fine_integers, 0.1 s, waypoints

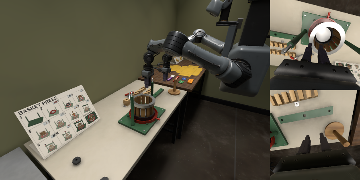R 540 -131 180, 0 1 -100, 0 -100 -1, 33. L 539 220 251, 0 0 -100, 0 100 0, 24. Base. Camera 94 1040 664, 51 -74 -44, -83 -56 -2
54047,-13073,18004,-31308,-50,-12,3343,53933,22048,25052,-20,31376,-19,2369,0,0,0

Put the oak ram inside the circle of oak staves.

53808,-13473,18162,-31263,-50,-18,3343,53984,22036,25072,67,31452,-70,2368,-28,12,-4
